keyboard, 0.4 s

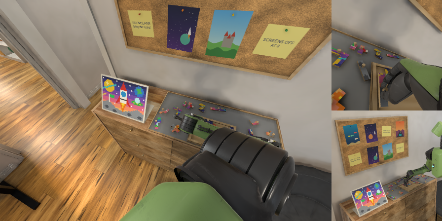R 169 634 368, 2 100 6, 74 -5 67, 5, tips 15 37 124, 24 57 125, 6 57 125, -10 41 62. Base. Head -40 52. Camera 712, 0 79 62, 100 0 0

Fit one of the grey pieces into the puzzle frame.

> d6 r1 s14 e1 x4
